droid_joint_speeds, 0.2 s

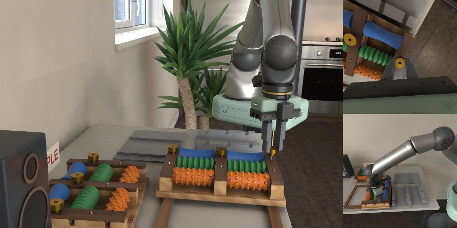R joints -38 47 -8 74 7 59 -31, 570 346 103, 0 1 -100, -87 49 0, 24. Torso joints 477. Base. Camera 1411 676 409, -77 -58 -26, -61 80 2

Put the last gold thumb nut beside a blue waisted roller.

[0.00, 0.02, 0.01, 0.02, 0.00, -0.05, 0.00, 1.00, 0.000, 0.000, 0.000, 0.00]
